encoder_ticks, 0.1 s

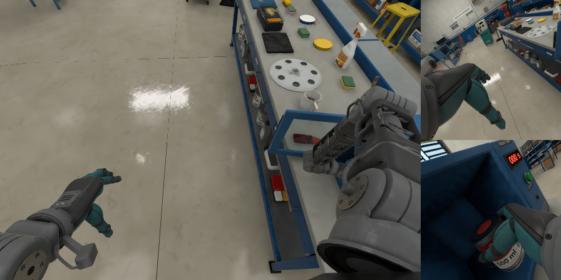R joints 5 79 -91 78 -110 85 74, -113 -708 1048, -52 -82 -26, -85 51 8, 88, tips 14 -2 124, 20 107 124, 3 95 126, -13 95 122. L joints 41 13 -39 117 44 -91 14, 457 -42 1338, -1 -14 -99, -64 76 -9, 96, tips 15 12 123, 21 -106 124, 4 -106 125, -13 -107 122. Torso joints 644. Base. Camera 200 -58 1795, 31 -46 -83, -82 -57 0
2109,2946,1016,2932,797,3016,2892,88,14,-2,124,20,107,124,3,95,126,-13,95,122,2515,2200,1603,3383,2552,1010,2206,96,15,12,123,21,-106,124,4,-106,125,-13,-107,122,644,0,0,2048

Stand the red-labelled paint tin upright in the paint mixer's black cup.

2078,2943,1003,2886,805,2958,2872,73,20,42,120,20,93,128,3,84,126,-13,91,123,2515,2200,1602,3382,2551,1011,2206,96,15,12,123,21,-106,124,4,-106,125,-13,-107,122,644,0,0,2048
